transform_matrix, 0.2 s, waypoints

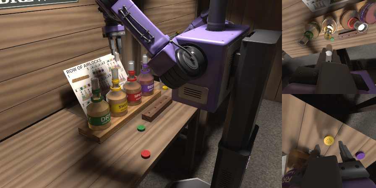R 460 -401 61, 0 0 -100, -79 -61 -1, 62. L 483 63 381, -18 8 -98, -42 -91 0, 22. Base. Camera -190 795 671, 52 -72 -46, -81 -58 -1
right matrix: 0.607 -0.794 0.004 0.460 -0.794 -0.607 0.005 -0.401 -0.001 -0.006 -1.000 0.061; gripper: 0.062
left matrix: 0.888 -0.424 -0.177 0.483 -0.416 -0.906 0.080 0.063 -0.194 0.003 -0.981 0.381; gripper: 0.022
base: 0.000 0.000 0.000

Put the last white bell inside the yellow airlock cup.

right matrix: 0.607 -0.794 0.004 0.461 -0.794 -0.607 0.005 -0.400 -0.002 -0.006 -1.000 0.061
left matrix: 0.890 -0.423 -0.170 0.512 -0.416 -0.906 0.081 0.061 -0.188 -0.002 -0.982 0.360; gripper: 0.012
